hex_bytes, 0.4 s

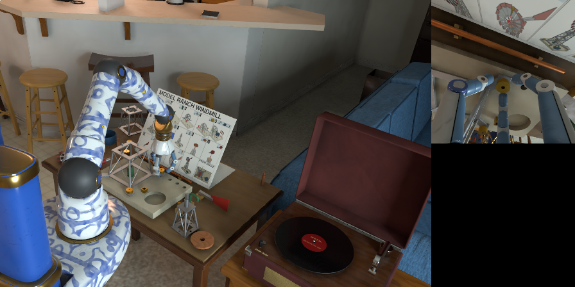R -140 950 1376, -2 100 -1, 68 1 -73, 37, tips 0 -28 147, 23 13 146, -23 13 147. Base. Camera 1009, 4 51 86, 100 -8 0

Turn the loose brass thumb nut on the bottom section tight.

7F58037F47E882172BB8B800800800800800800800800800800800800
